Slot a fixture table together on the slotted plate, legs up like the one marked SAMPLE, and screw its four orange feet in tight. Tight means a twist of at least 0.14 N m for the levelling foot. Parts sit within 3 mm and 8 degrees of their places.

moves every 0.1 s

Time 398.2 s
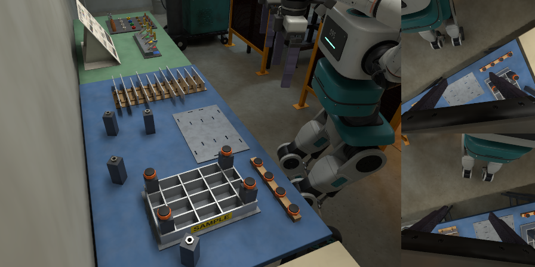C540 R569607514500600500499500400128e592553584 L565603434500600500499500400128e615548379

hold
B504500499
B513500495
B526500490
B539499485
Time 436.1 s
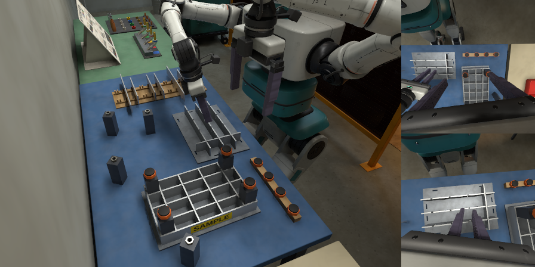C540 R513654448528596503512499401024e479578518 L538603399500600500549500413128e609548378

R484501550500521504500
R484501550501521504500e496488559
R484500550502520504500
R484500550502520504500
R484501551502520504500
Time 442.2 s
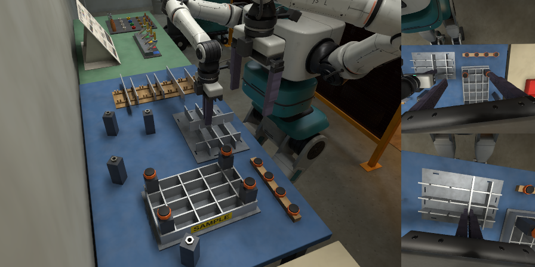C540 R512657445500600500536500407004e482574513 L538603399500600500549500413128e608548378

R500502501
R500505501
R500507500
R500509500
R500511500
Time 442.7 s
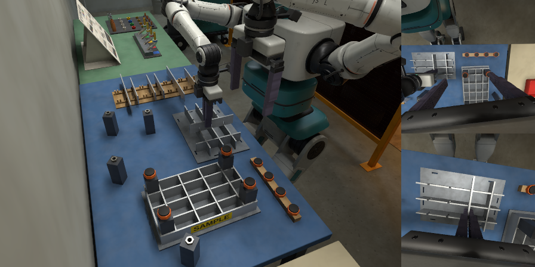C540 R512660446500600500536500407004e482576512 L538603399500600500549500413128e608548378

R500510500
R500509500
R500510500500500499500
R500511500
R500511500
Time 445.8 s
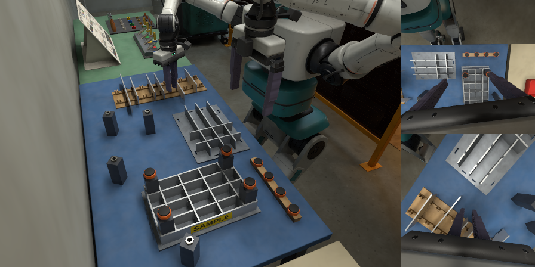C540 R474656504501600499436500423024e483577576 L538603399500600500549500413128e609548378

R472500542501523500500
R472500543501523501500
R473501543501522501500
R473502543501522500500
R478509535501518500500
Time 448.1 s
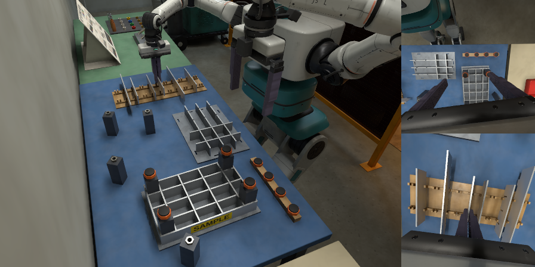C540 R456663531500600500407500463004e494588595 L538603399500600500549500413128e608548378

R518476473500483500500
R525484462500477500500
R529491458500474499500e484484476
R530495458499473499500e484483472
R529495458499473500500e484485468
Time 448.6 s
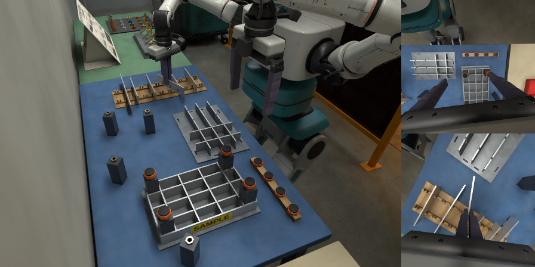C540 R470655511500600501431500427004e486580584 L538603399500600500549500413128e608548378

R529495458499473500500e485485465
R530495457499473499500
R530495457500474499500
R529496458500474500500
R529495458499473500500
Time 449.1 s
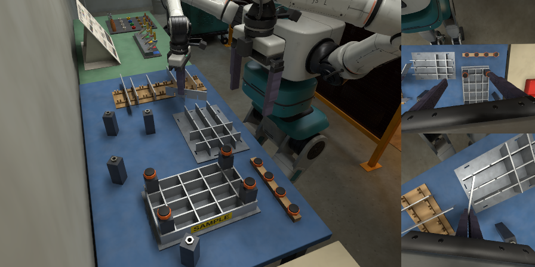C540 R488652486499600501482501402004e479573561 L538603399500600500549500413128e608548378

R529495458499473499500e495491455
R529495458499474499500e498491453
R529495458499474500500
R526500463499476500500
R521508471499481500500
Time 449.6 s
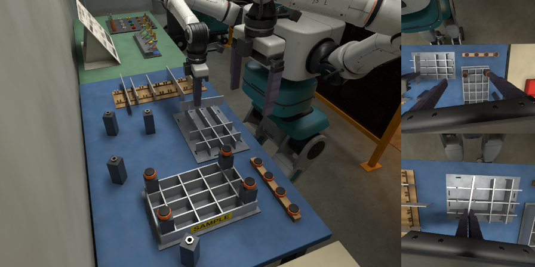C540 R503651464499600500530500405004e478570535 L538603399500600500549500413128e608548378

R513513481499488500500
R505513492
R501510499
R499506501
hold
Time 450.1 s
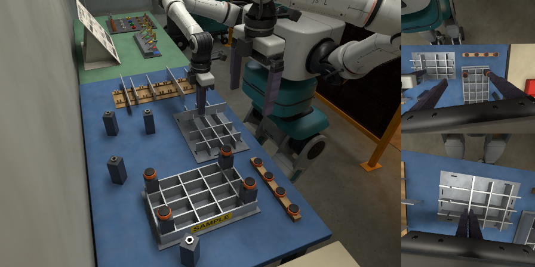C540 R506657461499600499536500407004e477573529 L538603399500600500549500413128e608548378

R500500500
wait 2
R500501500
R500502501501500499500
R500505501
R500507500
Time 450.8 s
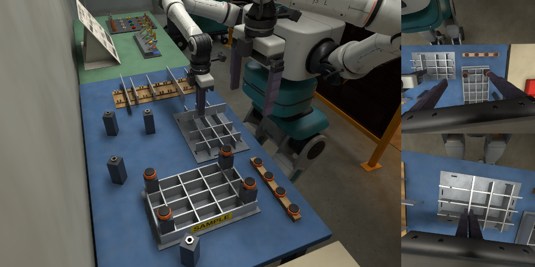C540 R506658461500600500536500407004e477574528 L538603399500600500549500413128e608548378

R500510500
R500511500
R500510500e500502498
R500509500
R500509500
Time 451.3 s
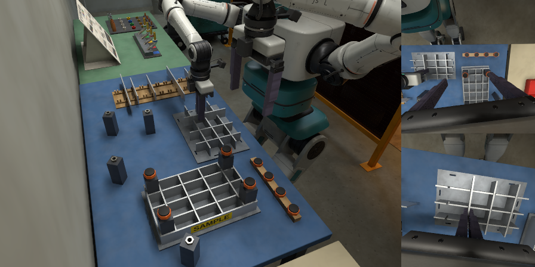C540 R506664461500600500536500407004e477576527 L538603399500600500549500413128e608548378

R500511500
R501511500
R501509500
R500505500
hold
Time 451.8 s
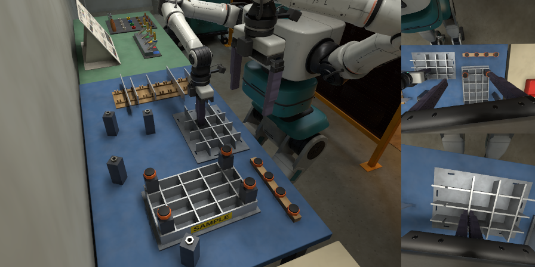C540 R506669461500600500536500407004e476578526 L538603399500600500549500413128e608548378

hold
R500503501500500500520
hold
hold
hold
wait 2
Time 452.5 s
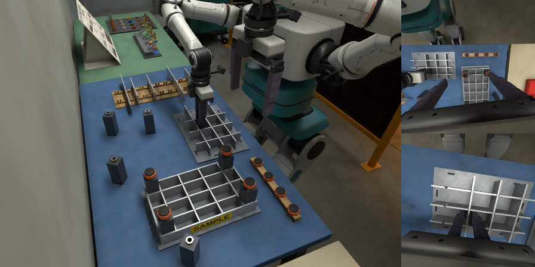C540 R506669461500600500536500407024e476579526 L538603399500600500549500413128e608548378

R500497500
R500484500
R497471502500502500500
R484469512500509500500
R470475524500517500500e499487537
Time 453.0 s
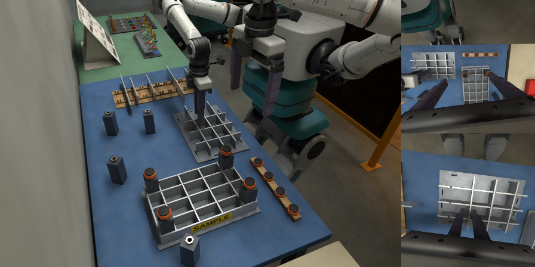C540 R503659463500600500531500405024e477574532 L538603399500600500549500413128e608548378

R462487531500523500500e499493543
R459496533500525500500e500500543
R458499533500525500500e501505541
R458499533501525500500e503504537
R458500534501525500500e505503533
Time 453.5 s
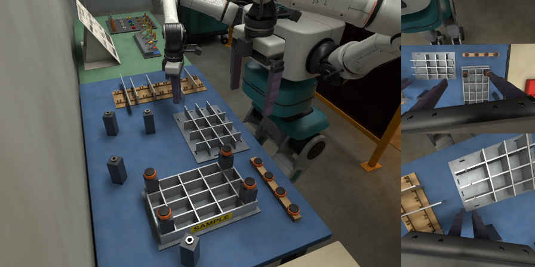C540 R482656479500600499489499401024e477574555 L538603399500600500549500413128e609548378

R458500533500524500500
R458500533500524500500
R458500534501525500500
R458500533501525501500
R458500533501525501500
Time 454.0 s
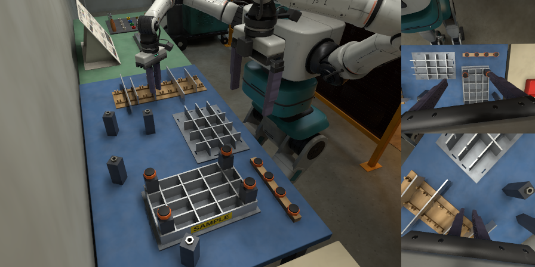C540 R457656499501600500441500420024e480578570 L538603399500600500549500413128e609548378

R459501534501525501500e505503514
R459501534500525501500e504501510
R458500532500524501500
R460503531500523500500
R472515522501517500500
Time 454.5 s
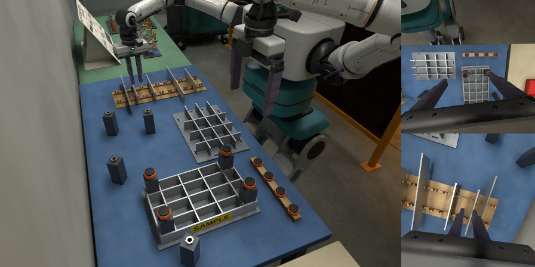C540 R436656516500600499412500452024e481580575 L538603399500600500549500413128e609548378

R485525512501509501500
R494523505
R498516501500501501500
R500509499
R500505499
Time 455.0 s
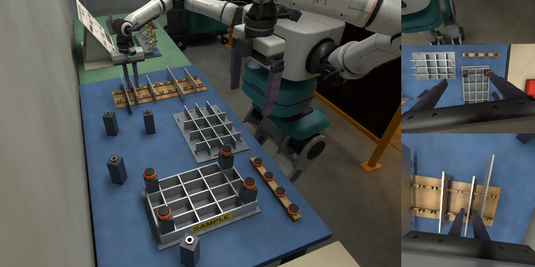C540 R430666521500600500407500464024e480584574 L538603399500600500549500413128e608548378

hold
hold
hold
R500500500500500500476
hold
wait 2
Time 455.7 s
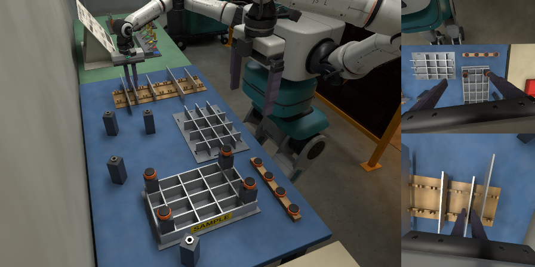C540 R429667521500600500407500464016e480585574 L538603399500600500549500413128e608548378

hold
hold
R500492500
R501478499500499500500
R510470493500494500500
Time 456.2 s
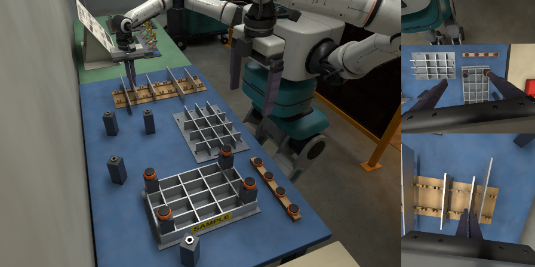C540 R430661520500600500408500462004e481583575 L538603399500600500549500413128e608548378

R524472484500485500500
R534479478500478500500e505488504
R540489475500474499500e502490499
R543495473500473499500
R543496472500473499500
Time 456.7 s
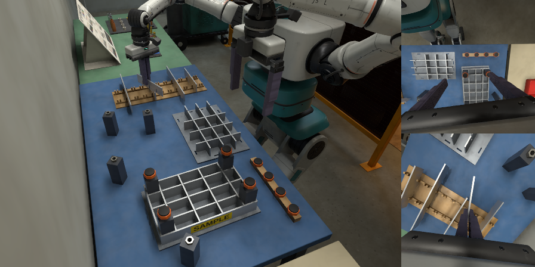C540 R451653507499600500433500425004e482578576 L538603399500600500549500413128e608548378

R542496472500472499500
R542497472499472499500
R543497472499473500500e496492485
R543496472500473500500e495490480
R542496473500473499500e495491477
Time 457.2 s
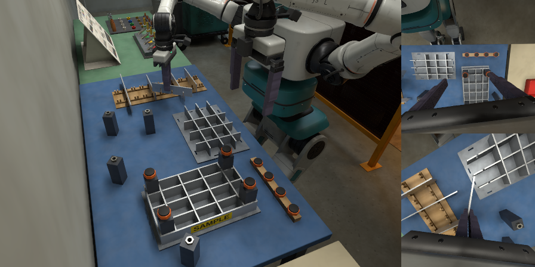C540 R474651492499600500481500402004e480574568 L538603399500600500549500413128e608548378

R543497472500473499500e495491474
R543497472500473499500
R543497473500473499500
R538501476500476499500
R529509481499481499500
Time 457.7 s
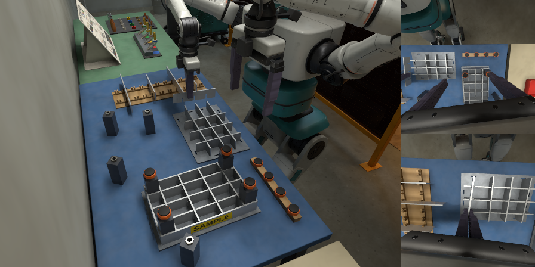C540 R497651478499600501530501405004e477571550 L538603399500600500549500413128e608548378

R518514488499488499500
R507513495
R501510499
R500506501
hold
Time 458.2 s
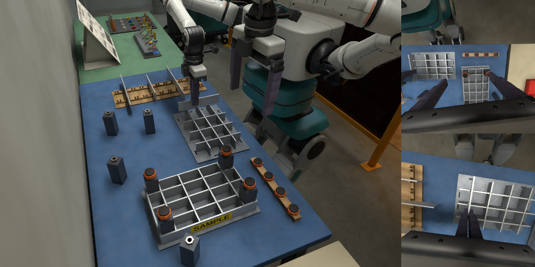C540 R500657476500600500537500407004e476574546 L538603399500600500549500413128e608548378

R500500500
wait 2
R499501500e501497499
R499502500
R500504500
R500507500
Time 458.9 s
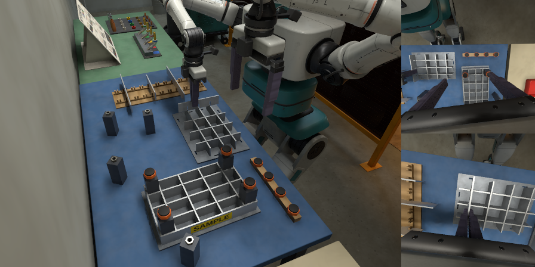C540 R500659476500600500536500407004e476573545 L538603399500600500549500413128e608548378

R500510500
R500511500
R500510500
R501509500
R500510500
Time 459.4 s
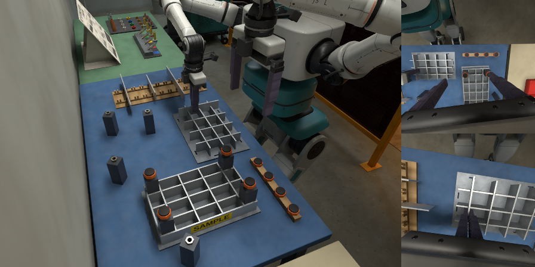C540 R500665476500600500536500407004e475576544 L538603399500600500549500413128e608548378

R500511500
R500510500
R500509500
R500505500
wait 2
R500503500500500500540
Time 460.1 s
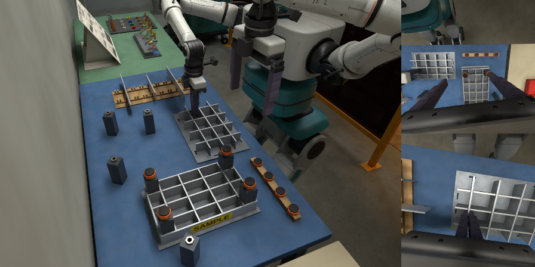C540 R500669476500600500536500407004e474579543 L538603399500600500549500413128e608548378

R500503500500500500540
R500503500500500500540
R500503500500500500540
R500501500500500500540
R500500501500500500521
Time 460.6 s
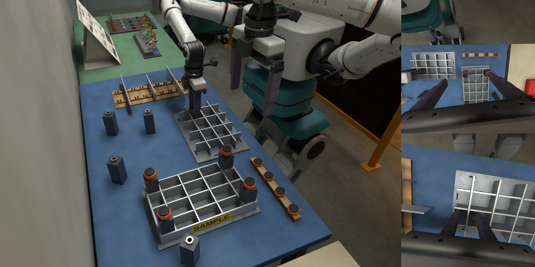C540 R500670476500600500536500407044e474579543 L538603399500600500549500413128e608548378

hold
hold
hold
hold
R500491499
R499477498500501500500
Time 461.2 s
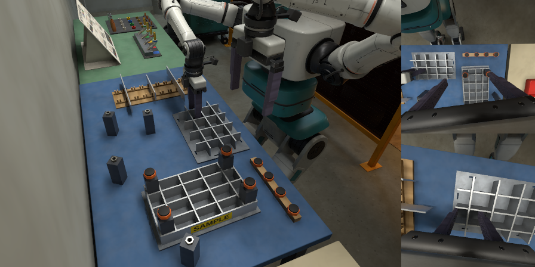C540 R500667476500600500536500407060e475578543 L538603399500600500549500413128e608548378

R493470490501508497500e504486499
R485472477502519492500e503490488
R478478465502527489500
R475485459501531487500
R474489457499532487500
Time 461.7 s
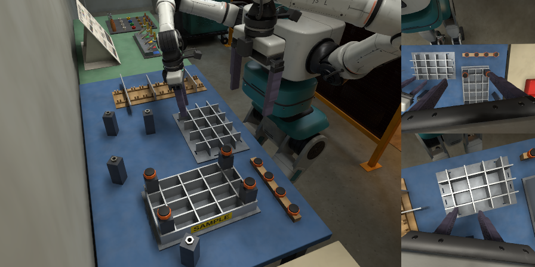C540 R489654459518598499493500400060e475576536 L538603399500600500549500413128e608548378

R472490456498533488500
R472491455496533488500
R471491453494533488500
R470491453492533490500
R469490453491533491500e502507488
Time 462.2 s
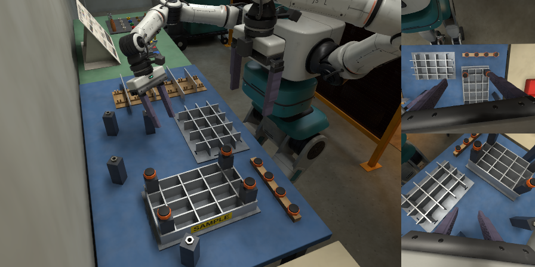C540 R474649434533591473435501424060e476583524 L538603399500600500549500413128e608548378

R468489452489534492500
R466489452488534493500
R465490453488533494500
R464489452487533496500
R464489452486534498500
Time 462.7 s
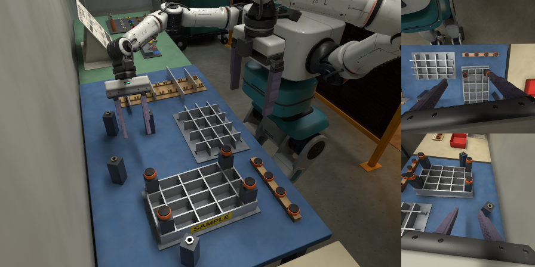C540 R457643410519579442404501471060e477587517 L538603399500600500549500413128e608548378

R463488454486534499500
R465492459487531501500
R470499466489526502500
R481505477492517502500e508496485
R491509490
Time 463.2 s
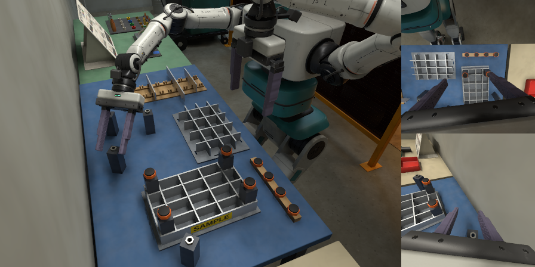C540 R441641390485565426402501521060e481586509 L538603399500600500549500413128e608548378

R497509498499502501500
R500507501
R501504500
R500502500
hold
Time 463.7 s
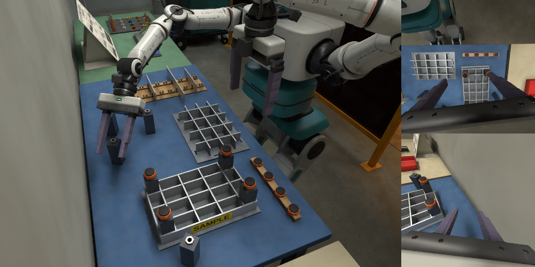C540 R441644390483564425403500522060e481587508 L538603399500600500549500413128e608548378

hold
hold
hold
R499488505502499500500
R497479513506498499500
R492488530513496498500
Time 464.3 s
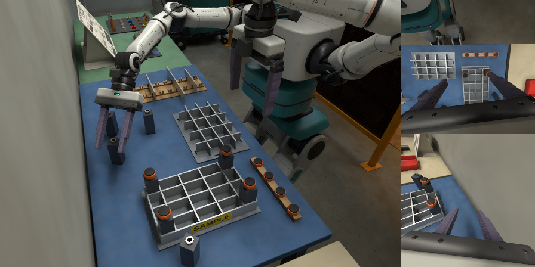C540 R440639392484568428402500521060e481584509 L538603399500600500549500413128e608548378

R490507545520494496500
R490523544520494496500
R493534535516495497500
R497538520510497498500
R499536507
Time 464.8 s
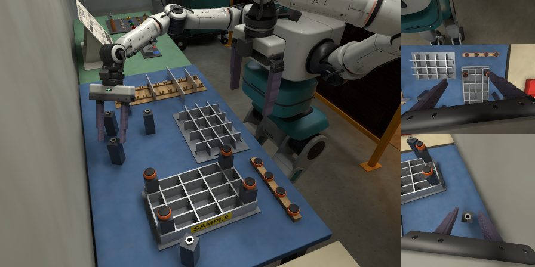C540 R436652412494586450401500512060e481587508 L538603399500600500549500413128e608548378

R500527500
R500516500
R500508500
R500505500
hold
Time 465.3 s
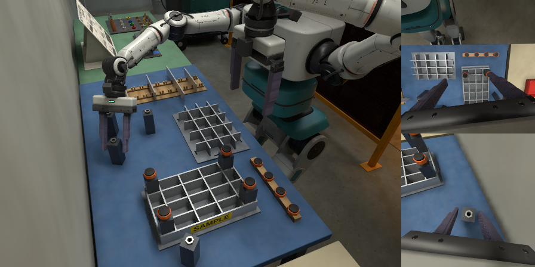C540 R436660412494587450401500512060e481592507 L538603399500600500549500413128e608548378

hold
hold
R500500500500500500460
R500500500500500500460
R500500500500500500460
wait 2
R500500500500500500460
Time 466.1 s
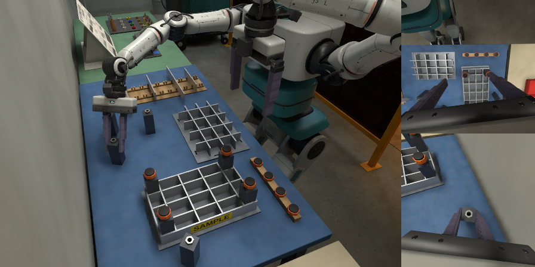C540 R436661412494587450401500512035e481592507 L538603399500600500549500413128e608548378

R500500500500500500490
R500500500500500500490
R500493500500500500490
R500479500
R506466500500499500500
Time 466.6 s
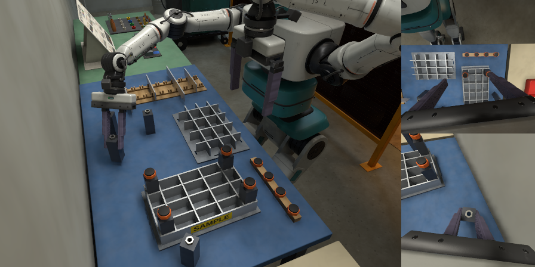C540 R436655412494587451401500512035e481590508 L538603399500600500549500413128e608548378

R516461501500497500500
R529467502500494500500
R541479503500492500500e497473521
R548490503500491500500e498477520
R551496503500490499500e499484517
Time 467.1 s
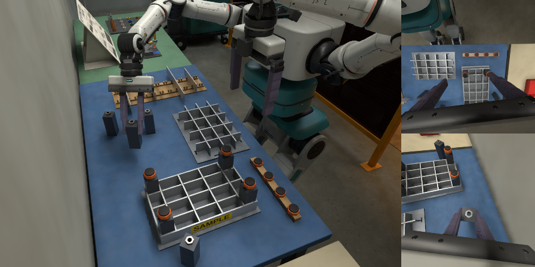C540 R456643413500587450400499499035e480576517 L538603399500600500549500413128e608548378

R551499503500489499500e500488513
R551499504500489499500
R550499504500490499500
R551499503500490500500
R551500503500490500500
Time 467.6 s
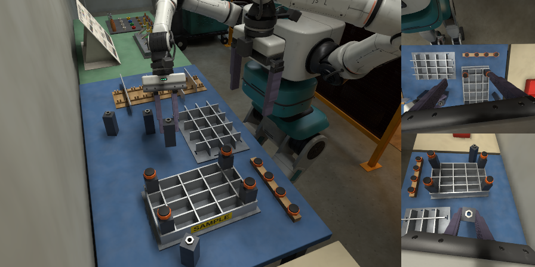C540 R481643415509587451402499481035e480569522 L538603399500600500549500413128e608548378

R551499504500490499500
R549503504500490499500e505492496
R547509503500490500500
R536518502501492500500
R518527502
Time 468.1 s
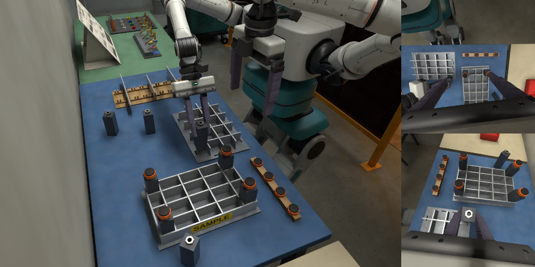C540 R507647417517587454407499464035e483566519 L538603399500600500549500413128e608548378

R505528501500499499500
R500520500
R499511500
R500505500
R500502500
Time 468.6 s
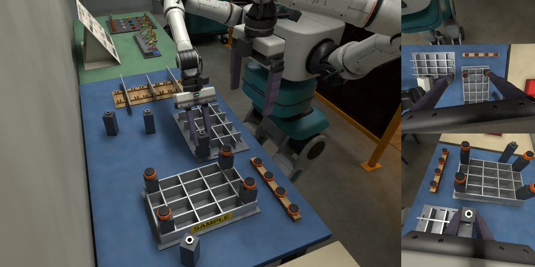C540 R508657417518587454407500464035e482571517 L538603399500600500549500413128e608548378

hold
hold
R501501503
R502503505
R501503505
R501502504
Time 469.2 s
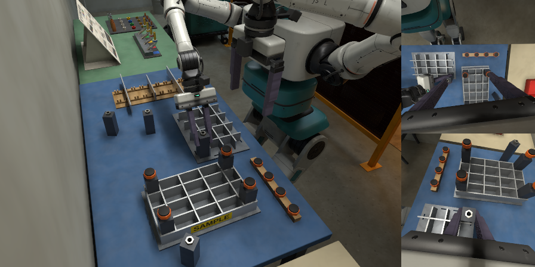C540 R509658418518587454407500464035e482570517 L538603399500600500549500413128e608548378

R501502502
R500503500
R500502500
hold
hold
R500502500500500500525
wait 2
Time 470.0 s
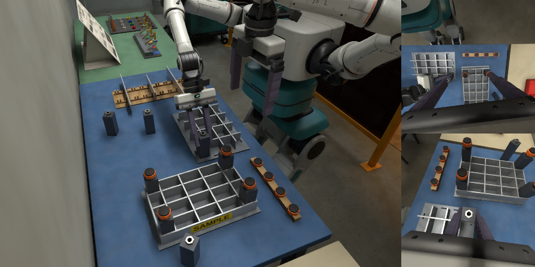C540 R509659419518587453407500464035e481571518 L538603399500600500549500413128e608548378

hold
hold
hold
hold
hold
R500492500
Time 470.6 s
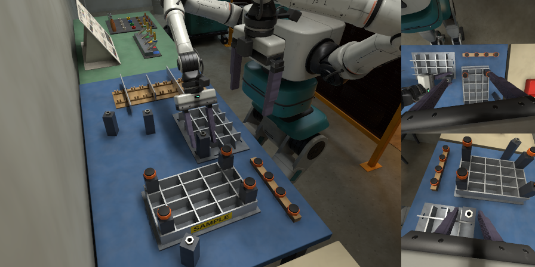C540 R509660419518587454407500464060e481571518 L538603399500600500549500413128e608548378

R500478500
R495467502501503501500
R486461505502509501500
R473466509502516500500e509472515
R460477513503524500500e511472514
